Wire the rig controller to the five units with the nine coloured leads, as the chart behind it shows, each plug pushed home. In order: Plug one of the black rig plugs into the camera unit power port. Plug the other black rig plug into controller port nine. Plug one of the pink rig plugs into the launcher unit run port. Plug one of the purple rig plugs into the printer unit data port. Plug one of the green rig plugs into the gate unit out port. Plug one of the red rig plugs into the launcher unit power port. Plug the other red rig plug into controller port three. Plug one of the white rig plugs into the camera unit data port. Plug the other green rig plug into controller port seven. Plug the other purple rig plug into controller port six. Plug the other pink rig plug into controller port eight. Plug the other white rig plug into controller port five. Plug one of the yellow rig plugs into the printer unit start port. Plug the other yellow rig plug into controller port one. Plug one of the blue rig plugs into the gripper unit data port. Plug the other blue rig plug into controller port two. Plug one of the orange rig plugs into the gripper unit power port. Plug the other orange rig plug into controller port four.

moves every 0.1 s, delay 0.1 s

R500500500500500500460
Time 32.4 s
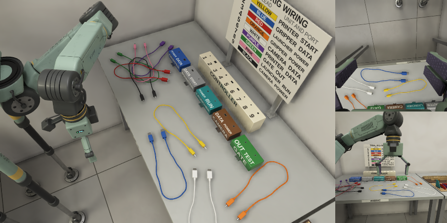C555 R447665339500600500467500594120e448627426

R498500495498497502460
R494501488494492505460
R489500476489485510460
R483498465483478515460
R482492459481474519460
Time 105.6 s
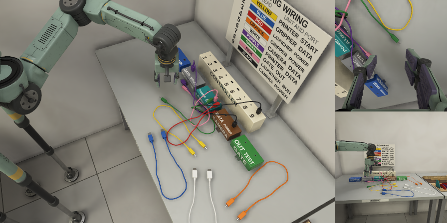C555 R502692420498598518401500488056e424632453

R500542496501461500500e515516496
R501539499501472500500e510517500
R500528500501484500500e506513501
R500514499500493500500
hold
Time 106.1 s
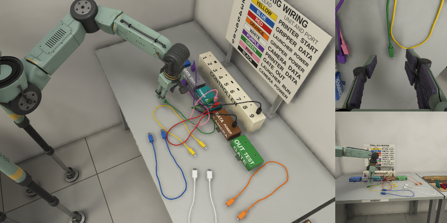C555 R502709418485598516426500433056e431638450

hold
hold
R500507502500502500476
R500515503500503500500
R499522503500504500500
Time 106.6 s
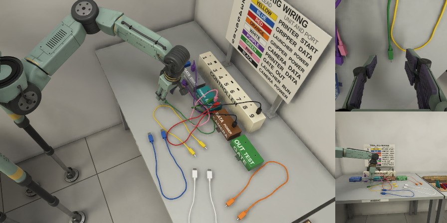C555 R502711418485598515426500433056e432639450

R500523502500504499500
R500520501
R499514500
R500506500e501499499
R500505500500500500468
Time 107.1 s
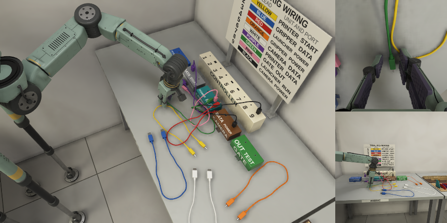C555 R502720419487598516423500436032e432644452

hold
hold
hold
R501504501
hold
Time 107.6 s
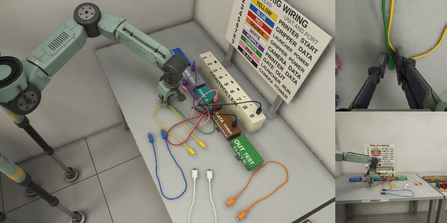C555 R502720419486598515423499436015e432644452

hold
hold
R501502501
R501491501
R501479501
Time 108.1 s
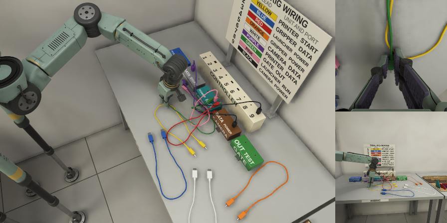C555 R502720419486598515423499436011e432644452

R500470501
R500471500
R500481500
hold
hold
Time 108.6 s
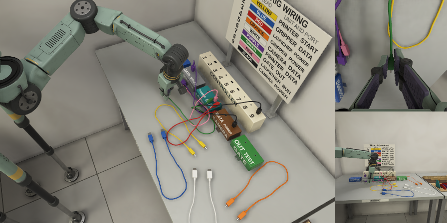C555 R502709419487598516423500436011e430639451

hold
R503495496499511500500e500495498
R507488491498524499500
R510480486498538499500
R512477483497546499500e500495498
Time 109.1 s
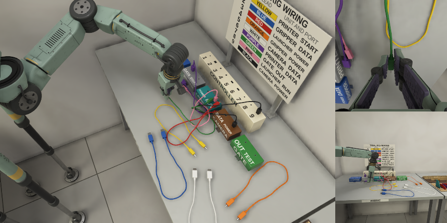C555 R503707418490598516414499449011e430637451

R513475482496550499500e500496499
R514474483496551500500e500498499
R514474484496552501500e502501499
R515474484496553502500e505502497
R515475485497552502500e508502495
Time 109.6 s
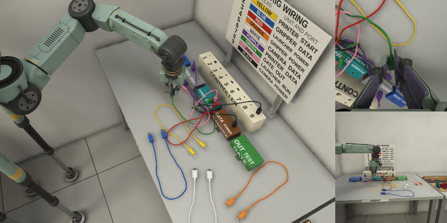C555 R510694409504599513405500533011e431636450

R515475486497552503500e511503492
R516474486498552503500e515502488
R517474486498552504500e518501484
R518476484499552504500e521500480
R519479484500552505500e525498474
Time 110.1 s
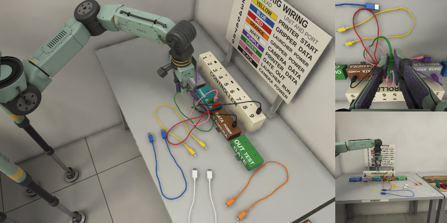C555 R518680402506600502468500595011e438637445

R522485482501552506500e529499467
R523492480502551507500e532500460
R526497477504552507500e533500453
R527500477506551507500e529498448
R527501476508550506500
